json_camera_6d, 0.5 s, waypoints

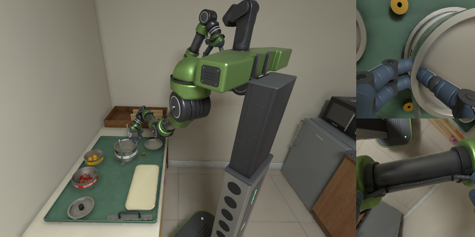R 203 -316 980, -3 88 48, -71 -35 61, 126, tips 0 -75 146, 12 74 147, -12 74 147. L -325 169 1296, -14 91 38, -73 17 -66, 2, tips 0 9 144, 12 -10 146, -12 -10 146. Base. Camera 1697, 3 -88 -48
{"right": {"position": [0.203, -0.316, 0.980], "rotation": [-0.705, 0.319, -0.634, -0.709, -0.354, 0.610], "gripper": 0.126, "thumb": [0.000, -0.075, 0.146], "index": [0.012, 0.074, 0.147], "middle": [-0.012, 0.074, 0.147]}, "left": {"position": [-0.325, 0.169, 1.296], "rotation": [0.666, 0.371, -0.647, -0.733, 0.167, -0.659], "gripper": 0.002, "thumb": [0.000, 0.009, 0.144], "index": [0.012, -0.010, 0.146], "middle": [-0.012, -0.010, 0.146]}, "base": [0.000, 0.000, 0.000]}

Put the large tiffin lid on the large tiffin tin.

{"right": {"position": [0.202, -0.316, 0.980], "rotation": [-0.705, 0.319, -0.633, -0.709, -0.354, 0.610], "gripper": 0.126, "thumb": [0.000, -0.075, 0.146], "index": [0.012, 0.074, 0.147], "middle": [-0.012, 0.074, 0.147]}, "left": {"position": [-0.326, 0.183, 1.302], "rotation": [0.666, 0.370, -0.647, -0.733, 0.166, -0.660], "gripper": 0.000, "thumb": [0.000, -0.014, 0.131], "index": [0.012, 0.011, 0.135], "middle": [-0.012, 0.010, 0.136]}, "base": [0.000, 0.000, 0.000]}
